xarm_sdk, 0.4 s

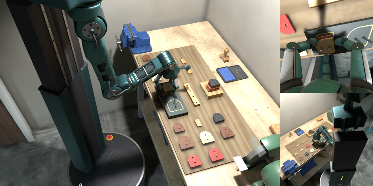R 303 249 915, 0 0 -100, 0 -100 0, 58, tips 0 -39 153, 31 18 152, -32 19 152. Base. Camera 550 -613 1870, -28 60 -75, 91 41 -1
arm.set_servo_cartesian([303.5, 249.3, 914.5, 179.9, -0.1, -0.1])
arm.set_gripper_position(332)
arm.move_thumb(0.0, -38.7, 152.7)
arm.move_index(31.0, 17.9, 152.0)
arm.move_middle(-32.1, 18.5, 152.4)
base.move(0.0, 0.0, 0.0)

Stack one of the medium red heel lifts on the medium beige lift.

arm.set_servo_cartesian([303.1, 255.6, 942.3, 180.0, -0.1, -0.4])
arm.set_gripper_position(346)
arm.move_thumb(0.0, -39.0, 152.6)
arm.move_index(33.4, 19.1, 152.0)
arm.move_middle(-33.3, 18.5, 152.4)
base.move(-0.1, 0.0, 0.0)
